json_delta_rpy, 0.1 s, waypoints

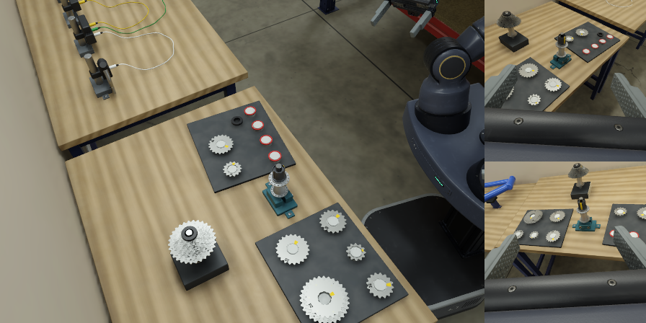R 233 -233 407, 80 48 -35, 45 -88 -16, 110. L 257 220 409, 72 -59 -37, -64 -77 -3, 110. Base. Camera 833 633 1123, -10 -61 -78, -96 27 -8

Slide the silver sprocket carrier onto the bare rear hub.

{"right": {"position": {"x": 2.0, "y": -2.6, "z": -0.9}, "rotation": {"roll": 0.2, "pitch": 0.2, "yaw": 0.1}}, "left": {"position": {"x": 1.6, "y": -2.8, "z": 0.0}, "rotation": {"roll": 0.1, "pitch": 0.2, "yaw": 0.0}}, "base": {"forward": 59.6, "left": -77.4, "turn_left": 5.5}}
